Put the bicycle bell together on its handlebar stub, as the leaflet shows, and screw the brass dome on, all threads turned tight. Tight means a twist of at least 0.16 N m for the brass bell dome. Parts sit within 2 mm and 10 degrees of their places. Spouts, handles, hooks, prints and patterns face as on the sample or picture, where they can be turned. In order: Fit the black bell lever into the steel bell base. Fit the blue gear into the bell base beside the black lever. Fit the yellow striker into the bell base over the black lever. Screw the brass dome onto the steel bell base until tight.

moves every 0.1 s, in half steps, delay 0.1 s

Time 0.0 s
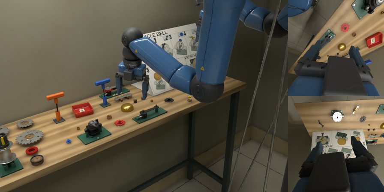C525 R569586581488599512430500428094e620557513 L487620507493599513405489531094e547587448

hold
B502499505
B506495519
B512490537
B516486552
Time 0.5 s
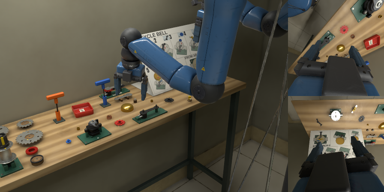C525 R561586580487599511434500424094e617557517 L484620502493599513404489525094e548587447

B519485560
B520485561
B518486556
B514489545
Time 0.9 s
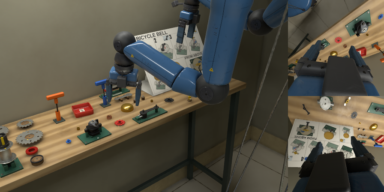C525 R540586580485599508449500414094e606557526 L479620488490599511401489507094e551587445

B509493529
hold
hold
hold
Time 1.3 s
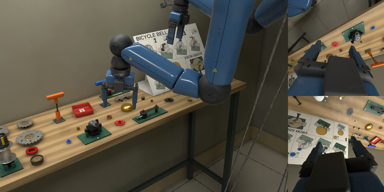C525 R534586578485599508454500411094e603557528 L477620484490599511401489502094e552587445

R501498498
hold
hold
hold
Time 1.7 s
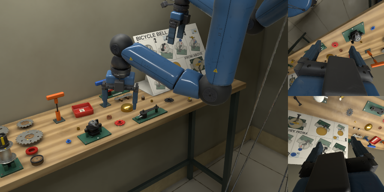C525 R534586578485599508454500411094e603557528 L477620484490599511401489502094e552587445

hold
L501498498
hold
R504500500500498500460
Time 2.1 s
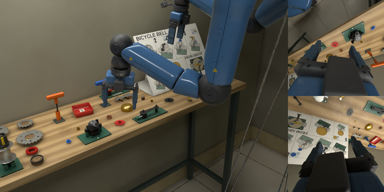C525 R534586578485599508454500411094e603557528 L477620484490599511401489502094e552587445

R521500512499486497460 L500500500
R538504522497472494460
R551512528496456491500
R558520532496446486460
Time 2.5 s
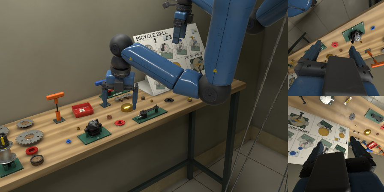C525 R541587582488599503473500404075e606557531 L477620484490599511401489502094e552587445

R559524530497442485460
R556528531499440486463
R554532530502440485500
R554534530504438486500
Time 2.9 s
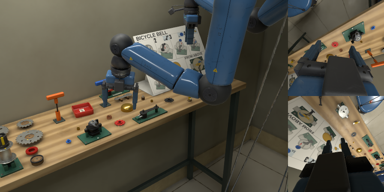C525 R554594589499600500518500402024e609558535 L477620484490599511401489502094e552587445

R553538531506438485500
R552542533506440485500
R551546532507440488500
R551552532509438489500
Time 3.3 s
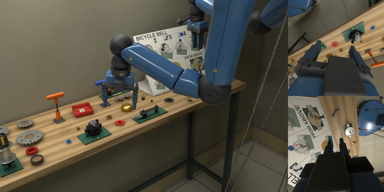C525 R566603596508600506560500420024e614561535 L477620484490599511401489502094e552587445

R548560533512438491500
R546568532512440491500
R543578530511446493500
R536586526510452494500
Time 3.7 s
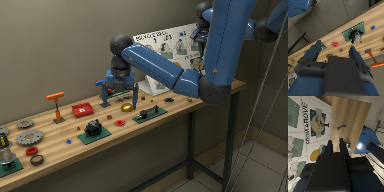C525 R576619603509598518589500454024e621568531 L477620484490599511401489502094e552587445

R526588520509464496500
R518580513508476498500
R508562507504488500500
R502542501502494501500
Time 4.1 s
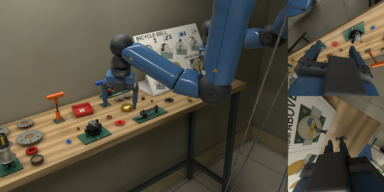C525 R580636606507597525596500473024e625571529 L477620484490599511401489502094e552587445

R500520500
hold
hold
hold
R498514499500498500500
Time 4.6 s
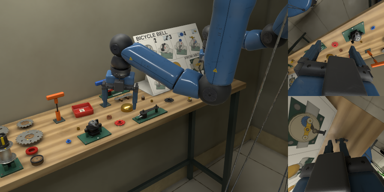C525 R580639606507597525597500474024e625571529 L477620484490599511401489502094e552587445

R496530500500494500500
R496528500500494500500
R497520501500496500500
R498516499
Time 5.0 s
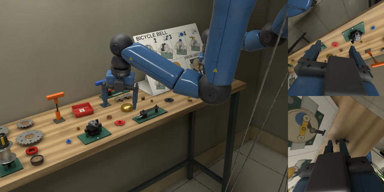C525 R580644606506597525597500477024e624570530 L477620484490599511401489502094e552587445

R500514500
R500512500
R500512500
hold
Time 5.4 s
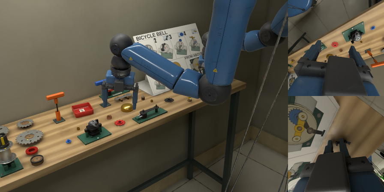C525 R580647606506597525598500478024e623569530 L477620484490599511401489502094e552587445

hold
hold
R501500498500500500476
hold
hold
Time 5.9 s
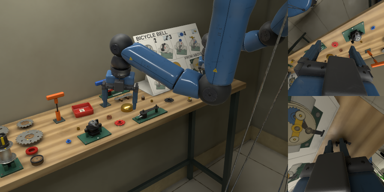C525 R580648606506597525598500478024e623569530 L477620484490599511401489502094e552587445

hold
hold
hold
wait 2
R500488500
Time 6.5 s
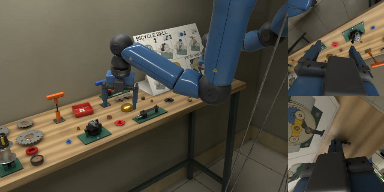C525 R580648606506597525598500478005e623569530 L477620484490599511401489502094e552587445

R501474498500498500500
R499454495500490500500
R497438489500478500500
R497434477500460500500
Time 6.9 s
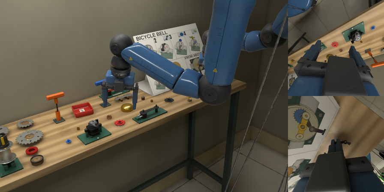C525 R579640605504597526599500484005e626572527 L477620484490599511401489502094e552587445

R496438467500444500500
R494450464500436500500
R494464464498434499500
R494472464498434499500
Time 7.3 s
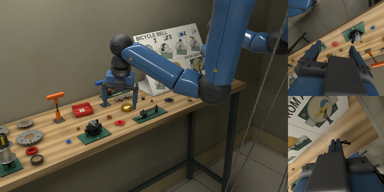C525 R578628598493597525597500526005e632577520 L477620484490599511401489502094e552587445

R493478461500436500500
R493482461500436500500
R495484462500434500500
R495486462500434500500
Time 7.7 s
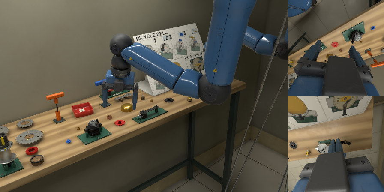C525 R576623590482597519573500569005e635580516 L477620484490599511401489502094e552587445

R496488460500436500500
R496492460498436499500
R497494461498436499500
R497494461500436500500
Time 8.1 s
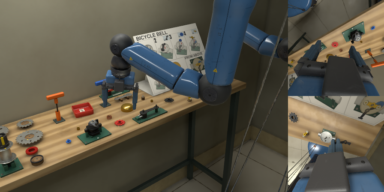C525 R575621581476597508531500595005e637581514 L477620484490599511401489502094e552587445

R496496460500436500500
R497498459500434500500
R498500460500434500500
R500504461500438500500
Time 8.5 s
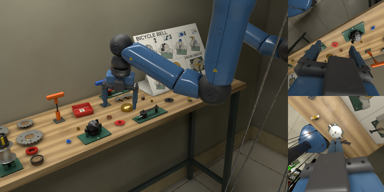C525 R575620572475597496482500598005e637581513 L477620484490599511401489502094e552587445

R501506463500440500500
R499510469498450499500
R499512478498464499500
R500514488500482500500
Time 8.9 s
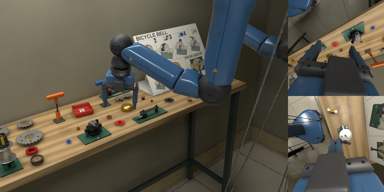C525 R574622565479597485444500583005e636581513 L477620484490599511401489502094e552587445

R500516496500494500500
R501516498
R502514501
R502508501
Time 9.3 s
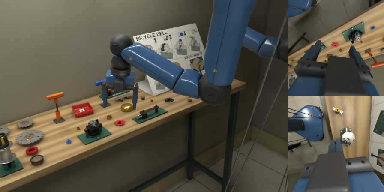C525 R574625564480597484439500579005e637581512 L477620484490599511401489502094e552587445

R500502500
hold
R500500500
hold
R500506500
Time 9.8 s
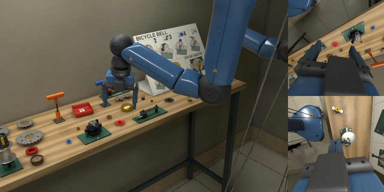C525 R575626564480597484439500579005e637581512 L477620484490599511401489502094e552587445

R500512500
R500514500
R500514500502500501500
R500514500
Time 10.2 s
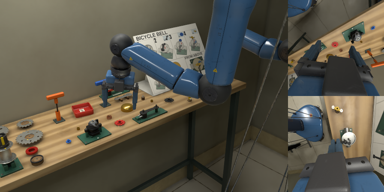C525 R574629564480597484439500579005e637582512 L477620484490599511401489502094e552587445

R500514500
R500514500
R500514500
R500512500
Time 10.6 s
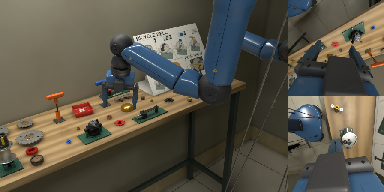C525 R574633564479597485439500579005e637582511 L477620484490599511401489502094e552587445

R500508500
R500506500
R500506500
R500506500
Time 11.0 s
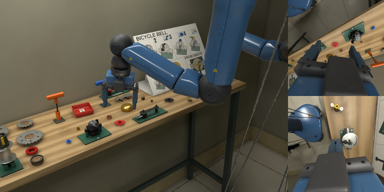C525 R574634564479597485439499579005e637582511 L477620484490599511401489502094e552587445

hold
R500500500
hold
hold
R500502500
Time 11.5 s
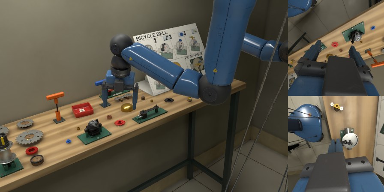C525 R574635564479597485439500579005e637582511 L477620484490599511401489502094e552587445

R500504500
R500506500
R500506500500500500510
R500502500500500500509
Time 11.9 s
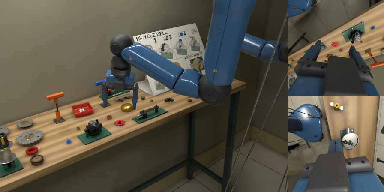C525 R574636564479597485439500579005e637582511 L477620484490599511401489502094e552587445

R500500500
hold
R500498500
R500490500
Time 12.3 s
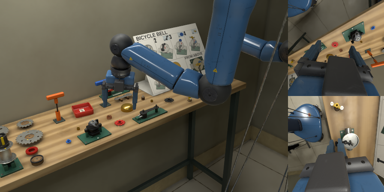C525 R574636564479597485439500579014e637582511 L477620484490599511401489502094e552587445

R500480500
R500472500
R500468500
R501470498
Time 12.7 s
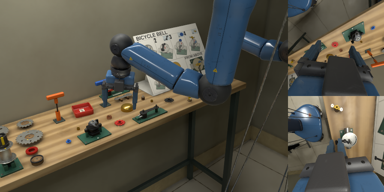C525 R574630564479597485439500579014e637582512 L477620484490599511401489502094e552587445

R501476498
R500486500
hold
hold
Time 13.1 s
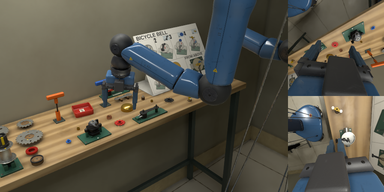C525 R574627564479597485439500580014e637582512 L477620484490599511401489502094e552587445

hold
R520484505499506502500 L480498495496508500460
R544470512499516502500 L456496488489520498460
R568468519499534502500 L435500480482534499460
R585472525498548503500 L423506478477546500500
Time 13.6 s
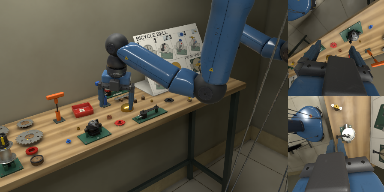C525 R581623566477596486447499585014e641583510 L471619482491599506401491513089e543585448

R597480529498558503500 L418512477473550503460
R600486531498562503500 L418514477474552505460
R602490532498564503500 L418518477475554506472
R602494532500566504500 L420522478479556508500
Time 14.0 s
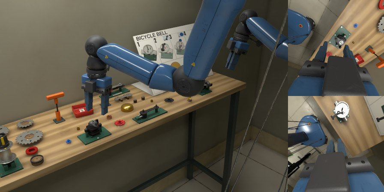C525 R602618572470595497489500599014e651586503 L452622477489599491414495551054e530581453

R597500532500564504500 L419526480481556512500
R589502529500560504500 L419532480482556515500
R570506523501546503500 L426542484485550514500
R546508516502532501500 L437548489488544512500
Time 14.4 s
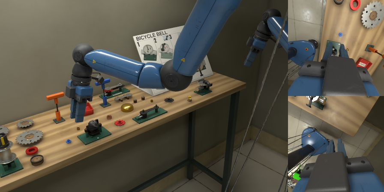C525 R623618578468594511535501594014e655587496 L435629473476596484443499582026e523578455

R523504509503516499500 L459544495494530510500
R508500502 L480536498499514506500
L494520499
L500506500
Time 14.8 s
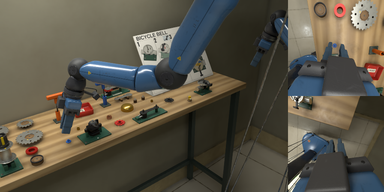C525 R627619580469594516544500590014e656587495 L427638472468594485459500591026e521578454

hold
hold
L500514500
L501526498499502502500
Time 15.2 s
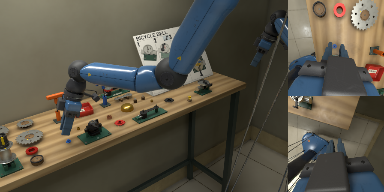C525 R627619580469594516544500590014e656587495 L427639472467593486459500591026e521578454

L501526498
R500500500 L501520498
L501514498
L500512500
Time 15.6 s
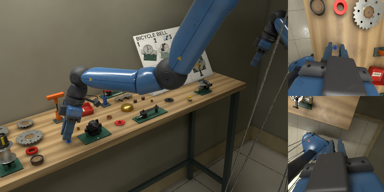C525 R627619580469594516544500590014e656587495 L427644472467593485460500592026e521578454

L502512501
L500512500
hold
hold
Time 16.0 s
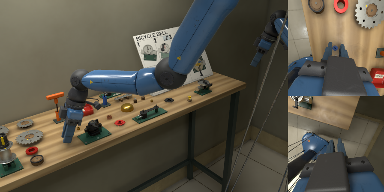C525 R627619580469594516544500590014e656587495 L427647472467593485460500592026e521578454

L500498500500500500474
hold
hold
hold
hold
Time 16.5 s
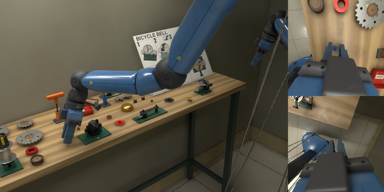C525 R627619580469594516544500590014e656587495 L427647472467593485460500592014e521577455

hold
hold
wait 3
L500490500
L500476500
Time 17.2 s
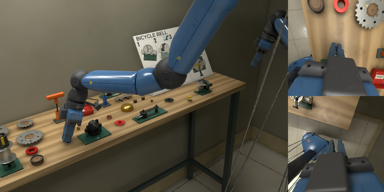C525 R627619580469594516544500590014e656587495 L427646472467593485460500592008e521578454

L500456500
L503440502
L521430515500510500500
L541430533500522500500
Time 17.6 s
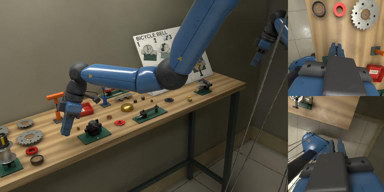C525 R627619580469594516544500590014e656587495 L428636472466593486461500592008e524579454

L563446551500534500500
L579464563500542500500
L585476569500546500500
L586482571500548500500
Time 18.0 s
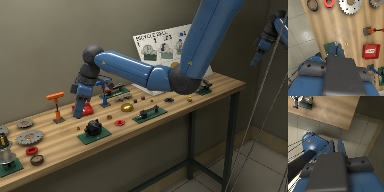C525 R627619580469594516544500590014e656587495 L442625484463593495487500599008e537584452

L587488570501548498500
L588490571501548498500
L588492571501548498500
L588492571500548500500
